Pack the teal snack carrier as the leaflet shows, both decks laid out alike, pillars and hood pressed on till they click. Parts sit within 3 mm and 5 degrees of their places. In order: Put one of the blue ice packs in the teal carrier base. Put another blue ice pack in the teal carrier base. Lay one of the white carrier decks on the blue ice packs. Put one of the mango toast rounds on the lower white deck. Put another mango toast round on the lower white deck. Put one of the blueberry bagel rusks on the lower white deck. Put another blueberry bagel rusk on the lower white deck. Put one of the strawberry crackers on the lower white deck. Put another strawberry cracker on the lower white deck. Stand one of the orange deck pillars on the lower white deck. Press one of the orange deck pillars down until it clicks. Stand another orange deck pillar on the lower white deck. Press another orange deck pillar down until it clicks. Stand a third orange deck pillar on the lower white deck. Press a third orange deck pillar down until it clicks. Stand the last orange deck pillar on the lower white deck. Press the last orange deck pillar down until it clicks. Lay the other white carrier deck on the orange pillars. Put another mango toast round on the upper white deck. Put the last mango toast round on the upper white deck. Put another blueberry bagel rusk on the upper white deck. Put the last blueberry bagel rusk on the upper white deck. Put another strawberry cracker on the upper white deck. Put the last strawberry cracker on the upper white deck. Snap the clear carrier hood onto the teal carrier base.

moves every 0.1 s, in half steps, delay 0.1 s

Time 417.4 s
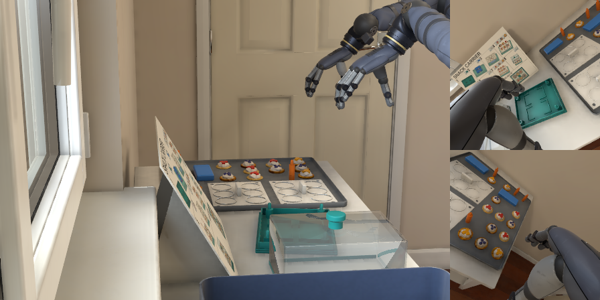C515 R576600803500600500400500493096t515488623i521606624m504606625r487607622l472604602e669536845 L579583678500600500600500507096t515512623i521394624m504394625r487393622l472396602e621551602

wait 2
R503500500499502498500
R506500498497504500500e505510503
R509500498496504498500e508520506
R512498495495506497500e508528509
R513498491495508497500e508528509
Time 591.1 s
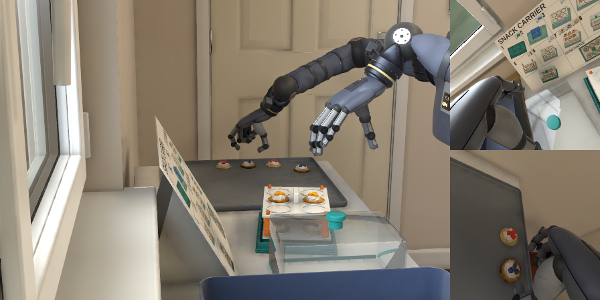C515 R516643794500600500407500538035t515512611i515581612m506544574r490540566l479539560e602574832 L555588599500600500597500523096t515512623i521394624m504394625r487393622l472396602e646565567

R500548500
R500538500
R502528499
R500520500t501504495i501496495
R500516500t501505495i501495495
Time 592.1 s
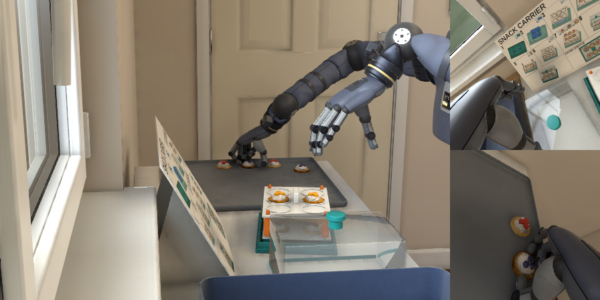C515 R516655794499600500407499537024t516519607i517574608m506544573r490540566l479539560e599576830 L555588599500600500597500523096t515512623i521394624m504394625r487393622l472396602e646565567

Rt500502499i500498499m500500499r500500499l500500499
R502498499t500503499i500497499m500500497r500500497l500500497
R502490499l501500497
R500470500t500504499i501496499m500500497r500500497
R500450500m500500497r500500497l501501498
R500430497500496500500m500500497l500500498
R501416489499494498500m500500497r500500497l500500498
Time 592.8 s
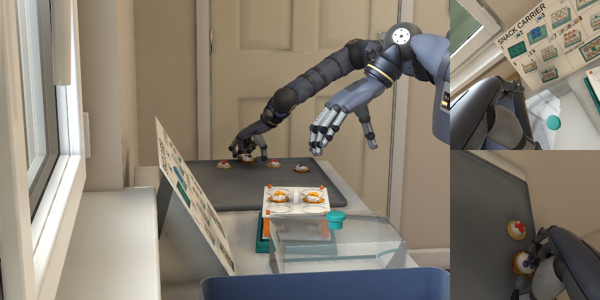C515 R516648794500600500407500537024t516520606i517574608m506544569r490540562l479540556e601574832 L555588599500600500597500523096t515512623i521394624m504394625r487393622l472396602e646565567

R501410470500492500500m500500497r500500497l500500498
R502414448502490499500
R506432424502490499500
R507454407500490500500m500501499r500501499l500501499e455490478
R506476397499490498500
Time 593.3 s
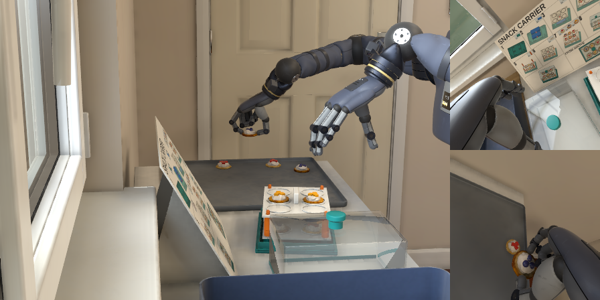C515 R517626780500600500404500529024t516520606i517574608m506544565r490540559l479540553e597571830 L555588599500600500597500523096t515512623i521394624m504394625r487393622l472396602e646565567

R506488394499490498500
R508496393500492500500r500501499
R508496393500492500500
R508496393500490500500
R508496393500490500500e438502440
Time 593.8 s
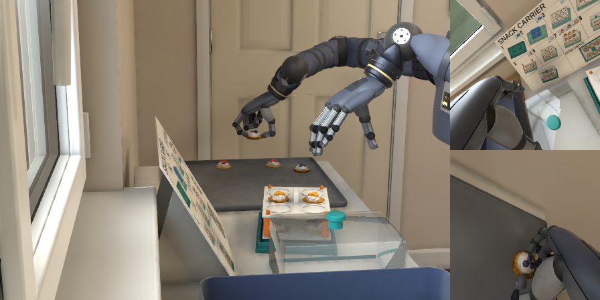C515 R519623751500600500402500520025t516520606i517574608m506545565r490542558l478541552e580572816 L555588599500600500597500523096t515512623i521394624m504394625r487393622l472396602e646565567

R508496393500490500500e438500432
R506496394500490500500e440496425
R508496393499490498500
R508494393499490498500
R508494393498490501500
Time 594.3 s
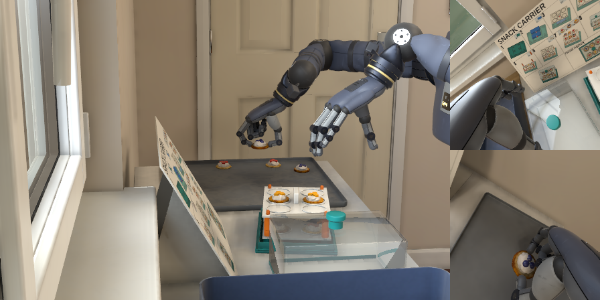C515 R522623724501600500401501512025t516520606i517574608m506545565r490542558l478541552e567572800 L555588599500600500597500523096t515512623i521394624m504394625r487393622l472396602e646565567

R508496393498490501500
R508496393500490500500e466496405
R509496394500492500500e473496407
R509496394498492501500e480496409
R508496393498490501500
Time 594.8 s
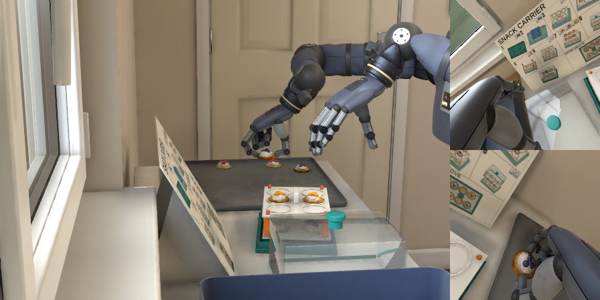C515 R524621692501600500400501502025t516520606i517574608m506545565r490542558l478541552e556572770 L555588599500600500597500523096t515512623i521394624m504394625r487393622l472396602e647565567

R508496393500490500500
R508496393500490500500
R508498393498490501500e504496407
R509500394498490501500e510496401
R509510397498490501500e517504409
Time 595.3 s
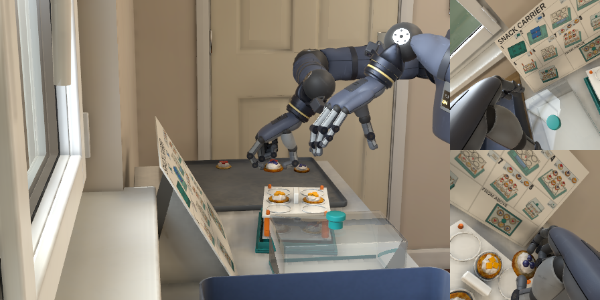C515 R527621662501600500400501493025t516520606i517574608m506545565r490542558l478541552e556572743 L555588599500600500597500523096t515512623i521394624m504394625r487393622l472396602e646565567

R507524404498490501500e522512415
R503538434498492501500
R502544466
R499530490498498501500
hold
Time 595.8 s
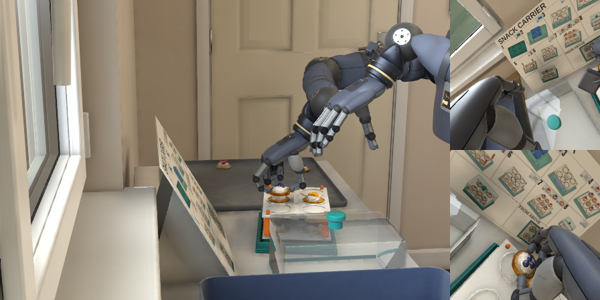C515 R529628644501600500401501486025t516520606i517574608m506545565r490542558l478541552e561576729 L555588598500600500597500523096t515512623i521394624m504394625r487393622l472396602e647565567

R498500501
hold
R500502500
R498512501
R496524501
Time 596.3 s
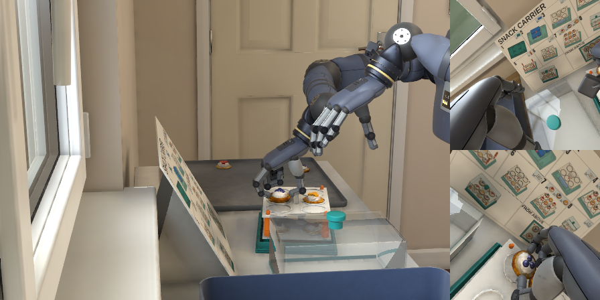C515 R528630643500600500401500486025t516520606i517574608m506545565r490542558l478541552e561577728 L555588598500600500597500523096t515512623i521394624m504394625r487393622l472396602e647565567

R497526500
R500520500t500502500i500496499r500501500
R501514502t500501500i500499500r500501500
Rt500499500i500501500r500499500
Rt499498500i500503500r500499500
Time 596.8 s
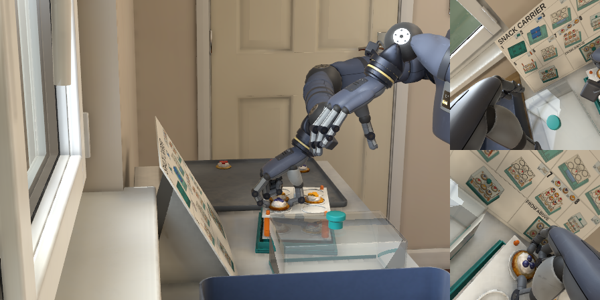C515 R528635644500600500401500486025t516519607i517574608m506545565r490542558l478541552e561580728 L555588598500600500597500523096t515512623i521394624m504394625r487393622l472396602e647565567

Rt499496502i500504500
Rt500497501m500499503r500500502l500500502
Ri499502500m500499505r500500504l501498503
R500500500m500499505
Rt499499500l500499502
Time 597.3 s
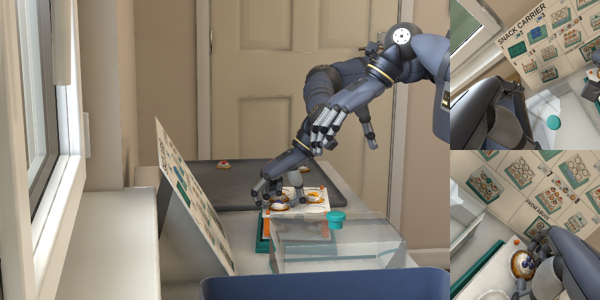C515 R528635644500600500401500486030t516516608i516578608m506544568r490541561l479540555e561580728 L555588599500600500597500523096t515512623i521394624m504394625r487393622l472396602e647565567

R500496500t499496503i500503505m500500502r500500502l500500502
R500474500m500500503l500500503
R501450504500502500500t500497503i500502503m500500503r500500502l500500502
R505432524500510500500r499500502l500500502e489458518
R511428549500516500500t500500501i499500500m500500502
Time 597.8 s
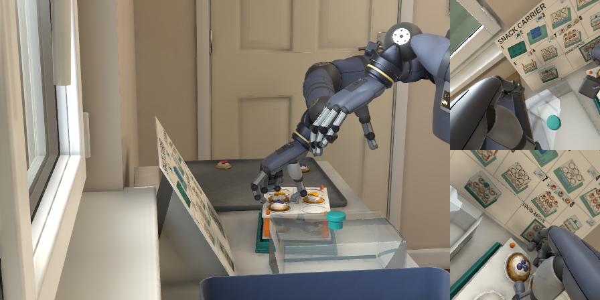C515 R528630644500600499401500486035t515512611i516581612m506544573r490541563l479539558e561578729 L555588598500600500597500523096t515512623i521394624m504394625r487393622l472396602e647565567

R516446576502518499500m500500501r500500502
R519470595502520499500r500499501
R521490604502520499500r500499501
R522500608502520499500e489500586
R522502608502522499500e494500585
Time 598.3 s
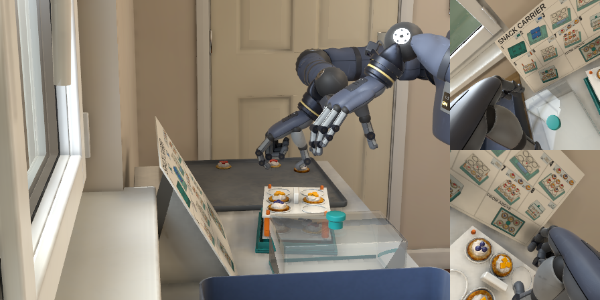C515 R532618665500600500400500503035t515512612i515581612m506543574r490540566l478539559e556572745 L555588599500600500597500523096t515512623i521394624m504394625r487393622l472396602e646565567

R523504607502522499500e498500584
R523506607502520499500e504500584 Le500502500
R521502606502520499500e508476586
R522504608502520499500e514454586 Le503490500
R525506608502520499500e519466584
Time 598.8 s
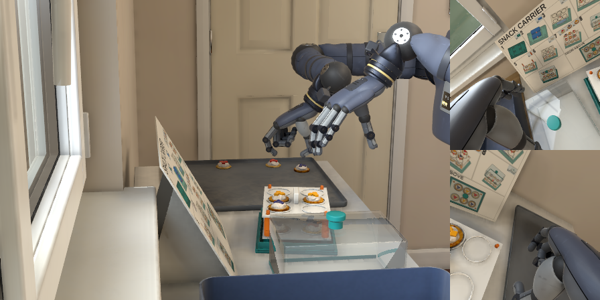C515 R537618694500600500403500523035t515512612i515581612m506543574r490540566l478539559e556570769 L555587599500600500597500523096t515512623i521394624m504394625r487393622l472396602e646565567

R523504607502520499500e525474581
R521504606502520499500e532472586
R522504608502522499500e537486589
R523502607502522499500e543500590
R522502605502520499500e550502589
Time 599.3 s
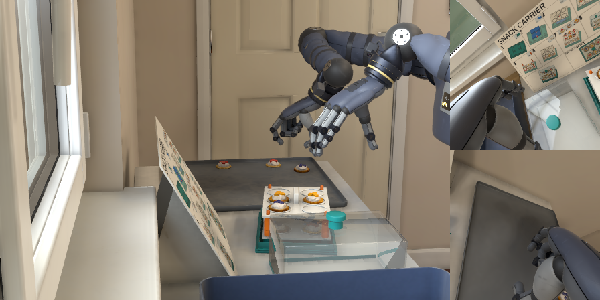C515 R543619723499600500409500541035t515512612i515581612m506543574r490540566l478539559e563562793 L555588599500600500597500523096t515512623i521394624m504394625r487393622l472396602e647565567

R521504606502520499500e559504587
R521504606502520499500
R522504605502520499500
R522504605500520500500
R522508605500522500500
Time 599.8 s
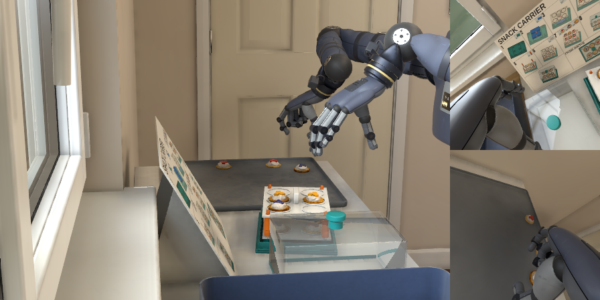C515 R549620752500600500418500558035t515512612i515581612m506543574r490540566l478539559e580564817 L555588599500600500597500523096t515512623i521394624m504394625r487393622l472396602e647565567

R522522602502522499500
R520540594502520499500
R514562575501520502500
R510580555501520502500
R506578532502516499500
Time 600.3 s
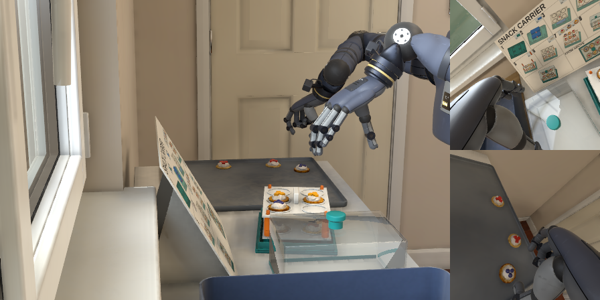C515 R554629778500600500431500572035t515512612i515581612m506543574r490540566l478539559e604570833 L555587599500600500597500523096t515512623i521394624m504394625r487393622l472396602e647565567

R502562511502512499500
R501534502
hold
hold
R500498500
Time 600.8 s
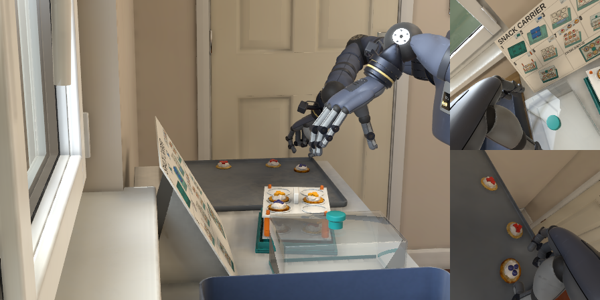C515 R555643782501600501438500578035t515512612i515581612m506543574r490540566l478539559e603572833 L555588599500600500597500523096t515512623i521394624m504394625r487393622l472396602e647565567

hold
hold
hold
R499500498
hold
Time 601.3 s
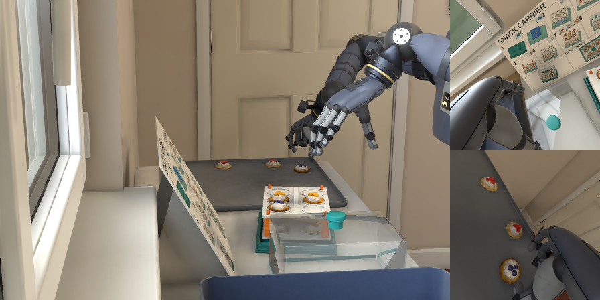C515 R555642782501600501438500578035t515512612i515581612m506543574r490540566l478539559e603572833 L555588599500600500597500523096t515512623i521394624m504394625r487393622l472396602e647565567

hold
hold
R501524502498502501500
R503548503
R501548502
R500538500
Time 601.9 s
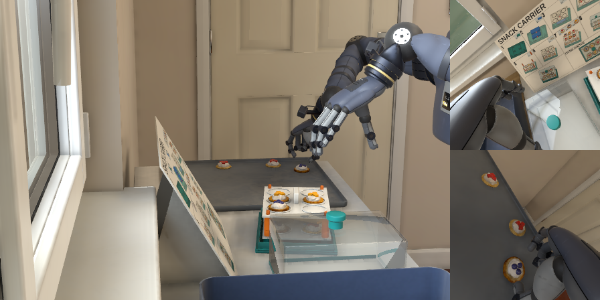C515 R555649783500600500439500579035t515512612i515581612m506543574r490540566l478539559e601574832 L555588599500600500597500523096t515512623i521394624m504394625r487393622l472396602e647565567

R500528500
R502520499t501504495i501496495e490502495
R500516500t501505495i501495495e492498497
R498512501
Rt501504498i501496499
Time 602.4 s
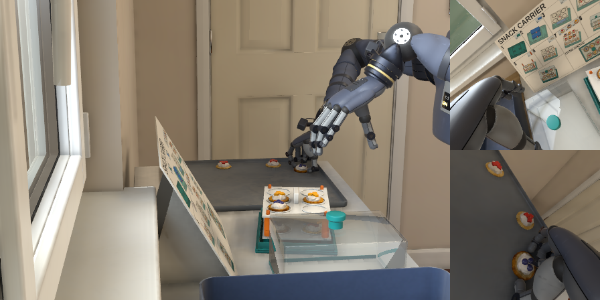C515 R554655783500600500439500579030t516516608i516578608m506543573r490540566l478539559e599575830 L555588599500600500597500523096t515512623i521394624m504394625r487393622l472396602e647564567

R502506499t501505499i501495500
Rt501505500i501495500
Rt499500500i500495500
Rt500501500i500499500
R502500499t500504499i500497499m500500499r500500497l501501498
R502490499m500500497
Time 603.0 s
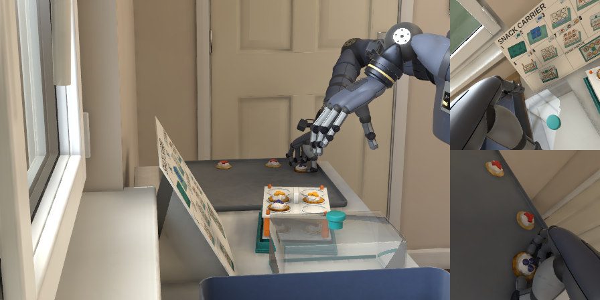C515 R554655783500600500439500579025t516518607i517573608m506544572r490540566l478539559e599575830 L555588599500600500597500523096t515512623i521394624m504394625r487393622l472396602e647564567

R500472500t500505499i501496499r500500497l501500497
R500452500500498500500t500504499m500500497r500500497l500500498
R498436489500490500500i501495498m500500497l500500498
R492428472500482500500m500500497r500500497l500500498
R484436445500478500500
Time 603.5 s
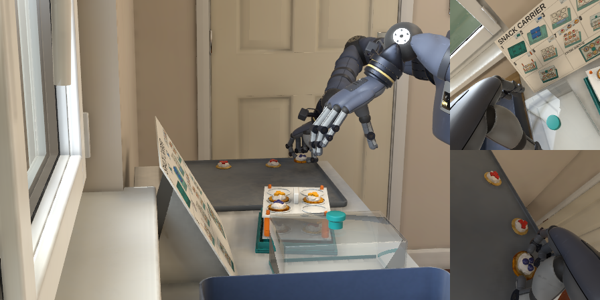C515 R554646781500600500436500577024t516519607i517573608m506544568r490540561l479540556e602573832 L555588599500600500597500523096t515512623i521394624m504394625r487393622l472396602e647564567

R478452419500474500500m500501498r500501498l501501498
R473470404500474500500e417488453
R471484399500474500500
R471490399500474500500m500500499r500501499l500501499
R476494399500474500500
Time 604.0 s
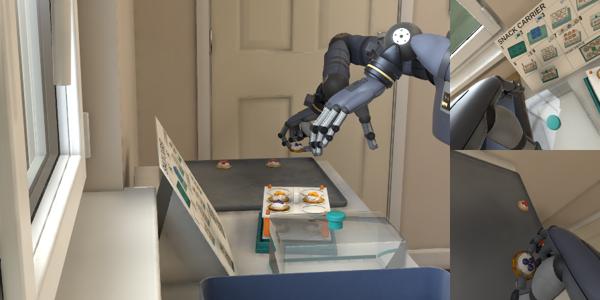C515 R548634760500600500420500560025t517519607i517573608m506545565r490541559l479541553e586570822 L555588599500600500597500523096t515512623i521394624m504394625r487393622l472396602e647565567

R482494397498474501500
R486494395497474500500e437494425
R491494394499474498500
R496494395500472500500
R499496395498472501500
